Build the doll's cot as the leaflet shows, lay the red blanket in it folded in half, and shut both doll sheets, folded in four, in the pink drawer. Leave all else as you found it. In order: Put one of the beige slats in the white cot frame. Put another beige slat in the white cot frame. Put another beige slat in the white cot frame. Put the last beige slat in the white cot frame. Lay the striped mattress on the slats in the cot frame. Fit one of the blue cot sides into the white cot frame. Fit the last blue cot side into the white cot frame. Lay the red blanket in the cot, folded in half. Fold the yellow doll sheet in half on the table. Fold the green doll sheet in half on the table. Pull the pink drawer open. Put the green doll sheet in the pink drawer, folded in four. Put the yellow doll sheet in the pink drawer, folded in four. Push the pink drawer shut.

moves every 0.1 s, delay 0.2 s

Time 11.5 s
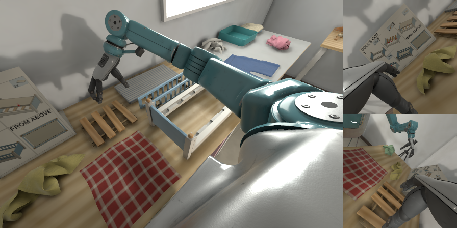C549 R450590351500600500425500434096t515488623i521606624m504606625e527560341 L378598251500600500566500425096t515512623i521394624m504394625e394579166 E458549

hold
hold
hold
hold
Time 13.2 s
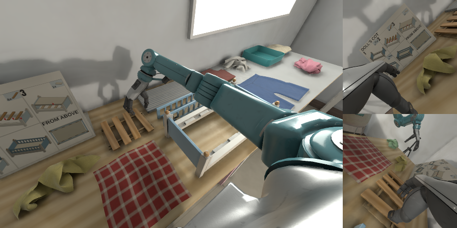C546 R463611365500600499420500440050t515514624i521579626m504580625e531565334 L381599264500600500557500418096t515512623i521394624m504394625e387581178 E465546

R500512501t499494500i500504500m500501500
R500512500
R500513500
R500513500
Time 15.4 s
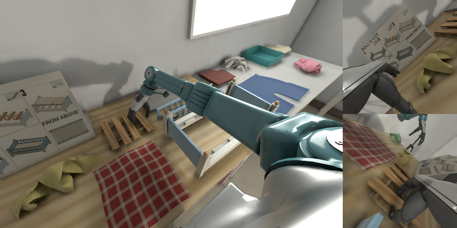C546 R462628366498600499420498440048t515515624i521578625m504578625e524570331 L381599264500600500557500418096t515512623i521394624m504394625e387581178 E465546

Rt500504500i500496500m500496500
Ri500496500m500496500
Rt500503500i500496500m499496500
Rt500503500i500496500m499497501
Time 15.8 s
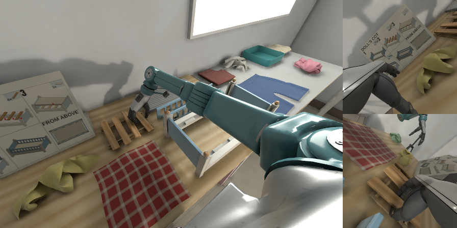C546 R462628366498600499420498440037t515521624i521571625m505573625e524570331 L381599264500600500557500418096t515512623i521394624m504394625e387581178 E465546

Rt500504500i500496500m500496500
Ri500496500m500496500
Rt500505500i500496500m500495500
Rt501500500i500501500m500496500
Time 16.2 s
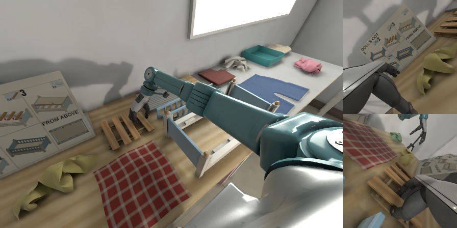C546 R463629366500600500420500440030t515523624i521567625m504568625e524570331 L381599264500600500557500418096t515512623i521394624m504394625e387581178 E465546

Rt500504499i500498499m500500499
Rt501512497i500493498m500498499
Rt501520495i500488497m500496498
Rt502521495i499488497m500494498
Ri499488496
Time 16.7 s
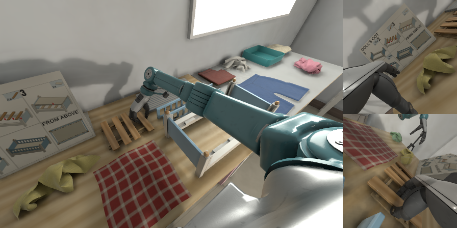C546 R462629366500600500420500440027t515524624i521565625m504566625e524570330 L381599264500600500557500418096t515512623i521394624m504394625e387581178 E465546

Rm501493498
Ri500487496
hold
hold
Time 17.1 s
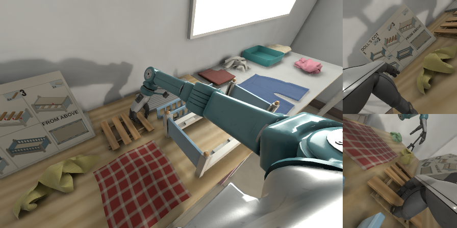C546 R462629366500600500420500440025t515526624i521565625m504566625e524570330 L381599264500600500557500418096t515512623i521394624m504394625e387581178 E465546

R500494500
R500487500
R500483500
R500482500
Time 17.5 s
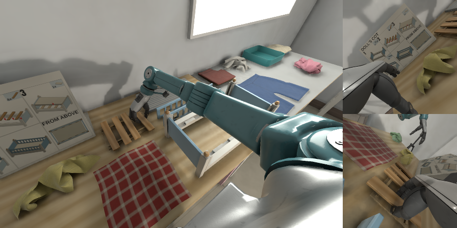C546 R462628365500600500420500440025t515525624i522565625m505566625e525570331 L381599264500600500557500418096t515512623i521394624m504394625e387581178 E465546

R501477500
R503471499
R505465499500501500500e516489509
R505462498
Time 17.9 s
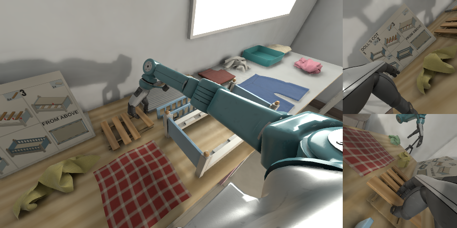C546 R463619365500600500420500440025t515525624i522565625m505566625e528568332 L381599264500600500557500418096t515512623i521394624m504394625e387581178 E465546

R505462497499501500500
R505462497
R506462498500502500500
R505464498
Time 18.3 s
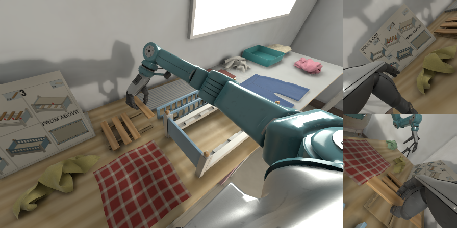C546 R465603364500600500419500441025t515525624i522565625m505566625e534563335 L381599264500600500557500418096t515512623i521394624m504394625e387581178 E465546

R503477499
hold
hold
hold
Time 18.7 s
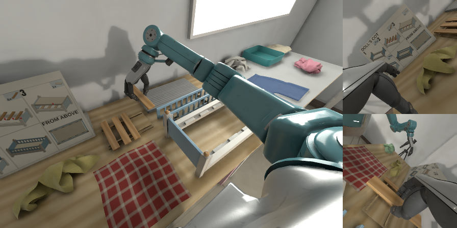C546 R467591364500600500418500442025t515525624i522565625m505566625e537559337 L381599264500600500557500418096t515512623i521394624m504394625e387581178 E465546

hold
R518498506
R537496512
R546495515
R545495514499501500500e532496502
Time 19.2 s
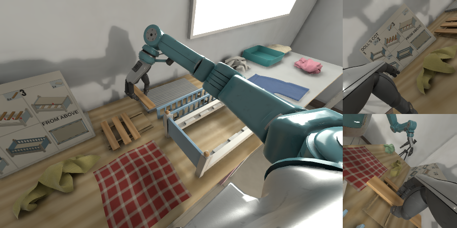C546 R467591364500600500418500442025t515525624i522565625m505566625e539559337 L381599264500600500557500418096t515512623i521394624m504394625e387581178 E465546

R544495513
R545495512
R545498508500500500500t503519494
R545499503
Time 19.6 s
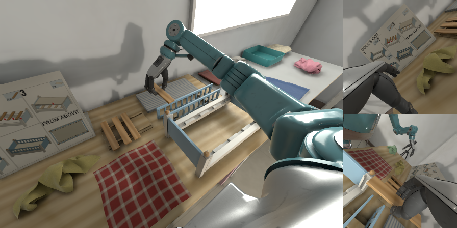C546 R488589371500600500418500443025t515525624i522565625m505566625e553558338 L381599264500600500557500418096t515512623i521394624m504394625e387581178 E465546

R545501497
R546502494
R546503492
R545503490
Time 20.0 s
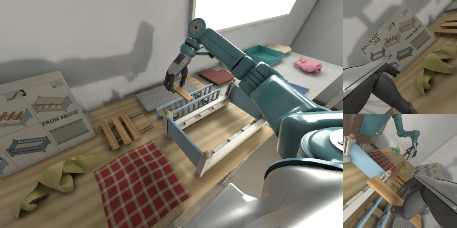C546 R507588372500600500418500443025t516526624i522565625m505566625e567559336 L381599264500600500557500418096t515512623i521394624m504394625e387581178 E465546

R545503489
R546504490
R546504490
R546504490
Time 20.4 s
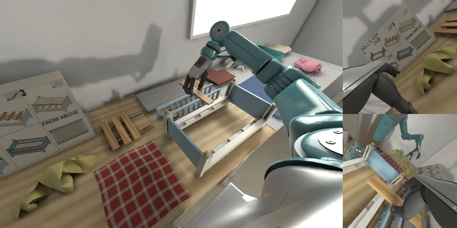C546 R527589368500600500418500443025t516526624i522565625m505565625e584558329 L381599264500600500557500418096t515512623i521394624m504394625e387581178 E465546

R546503490
R545504490
R542507491
R537510491
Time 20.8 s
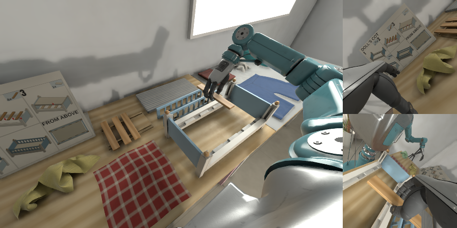C546 R546591363500600500418500443025t516526624i522565625m505565625e599552320 L381599264500600500557500418096t515512623i521394624m504394625e387581178 E465546

R525513494
R513515497
R505519499
R502522500
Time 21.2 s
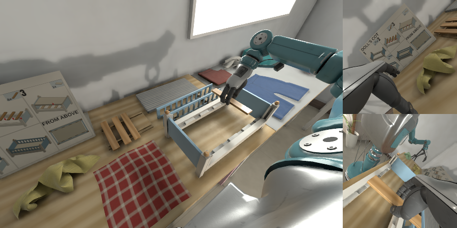C546 R560594360500600500418500443025t516526624i522565625m505565625e607543313 L381599264500600500557500418096t515512623i521394624m504394625e387581178 E465546

R501523500
R500522500
R500514500
hold
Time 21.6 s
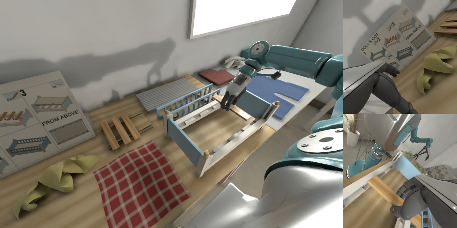C546 R563603360500600500418499443025t516526624i522565625m505565625e607544313 L381599264500600500557500418096t515512623i521394624m504394625e387581178 E465546

hold
hold
R499504497
R497509495
R497512494
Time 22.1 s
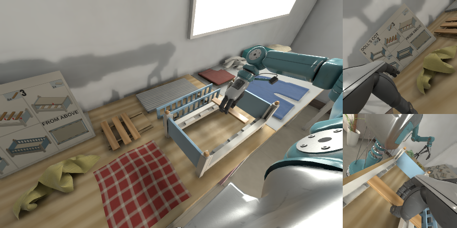C546 R563607360500600500418500443025t516526624i522565625m505565625e606545314 L381599264500600500557500418096t515512623i521394624m504394625e387581178 E465546

R497512494
R497512494
R497510494
R498506496
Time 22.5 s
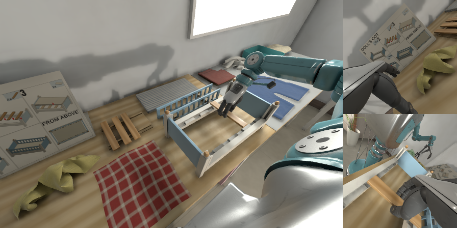C546 R562612357500600500418500443025t516526624i522565625m505565625e607545313 L381599264500600500557500418096t515512623i521394624m504394625e387581178 E465546

R499503498500501500500
hold
hold
hold
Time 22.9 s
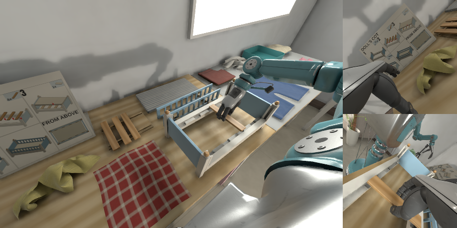C546 R561615356500600500417500444025t516526624i522565625m505565625e607545313 L381599264500600500557500418096t515512623i521394624m504394625e387581178 E465546

R500502500
R500504500
R500506500
R500506500
R499505499
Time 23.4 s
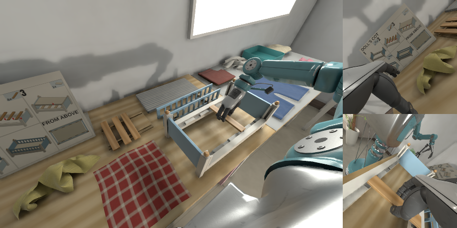C546 R561616356500600500417500444025t516526624i522565625m505565625e607545313 L381599264500600500557500418096t515512623i521394624m504394625e387581178 E465546

R499505499
R500505500t501519495m500493497
R500505500
R500505500
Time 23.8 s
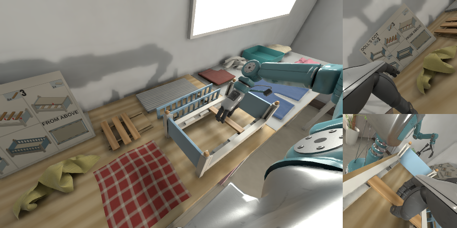C546 R561618355500600500417500444025t516526624i522565625m505565625e607546313 L381599264500600500557500418096t515512623i521394624m504394625e387581178 E465546

R501505500
R501503500
hold
hold
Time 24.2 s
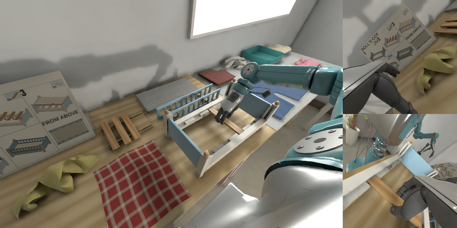C546 R561620355500600500417500444025t516525624i522565625m505565625e606547313 L381599264500600500557500418096t515512623i521394624m504394625e387581178 E465546

R500503500
R500504500
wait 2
Rt501510498i499494498m500497499
R501502500t499500500i500499500m500499500
R500501500t500499500i500501500m500501500
R500500500t500498500i500502500m500502500
Rt500498500i500502500m500502500
Rt500498500i500503500m500503500
Rt500495500i500507500m500506500
Rt500497500m500506500
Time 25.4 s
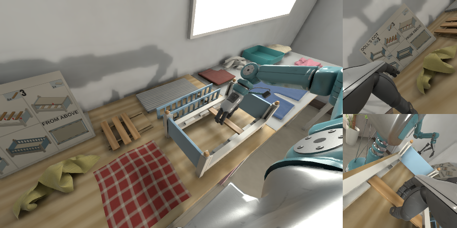C546 R561620355500600500417500444029t515523624i522567625m505567625e606547313 L381599264500600500557500418096t515512623i521394624m504394625e387581178 E465546

hold
hold
R500491500
R500483500
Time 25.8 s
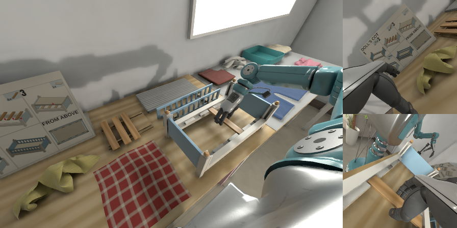C546 R561620355500600500417500444039t515519624i522574625m505573625e606547313 L381599264500600500557500418096t515512623i521394624m504394625e387581178 E465546

R499479500
R498479500
R495474501
R491468500
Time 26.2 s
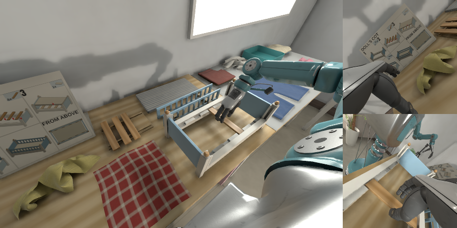C546 R560615355500600500417500444040t515519624i522574625m505574625e607544313 L381599264500600500557500418096t515512623i521394624m504394625e387581178 E465546

R488464500
R487465500
R492477500
R497492500
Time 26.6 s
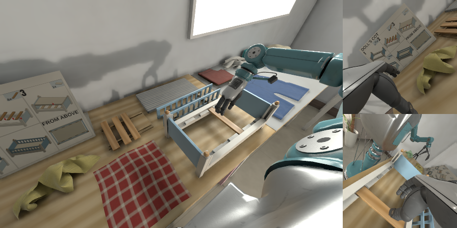C546 R558604355500600500417500444040t515519624i522574625m505574625e608541312 L381599264500600500557500418096t515512623i521394624m504394625e387581178 E465546

hold
hold
hold
R482494502
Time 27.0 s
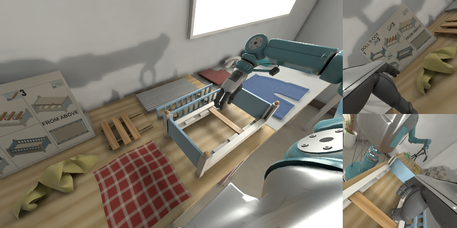C546 R555596355500600500417500444040t515519624i522574625m505574625e608541312 L381599264500600500557500418096t515512623i521394624m504394625e387581178 E465546

R465487504
R457484505500499500500e478525522
R457484505
R457485504
